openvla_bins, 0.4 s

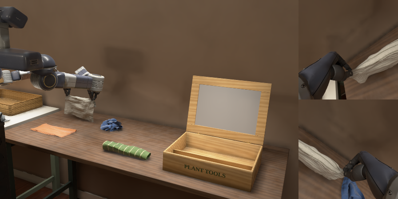R -392 -10 2156, 1 95 32, 46 -29 84, 0, tips 14 36 125, 23 46 124, 6 50 126, -10 43 56, -22 41 51. L -593 -40 2255, 2 94 33, -46 30 -84, 0, tips 15 -38 125, 17 -51 126, 7 -45 62, -10 -43 56, -22 -42 51. Base. Camera 1538, 2 -97 -25

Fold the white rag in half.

127 129 126 128 128 128 0 128 128 128 128 128 128 128 128 128 128 128 128 128 128 128 127 128 126 128 128 128 0 128 128 128 128 128 128 128 128 128 128 128 128 128 128 128 128 128 128
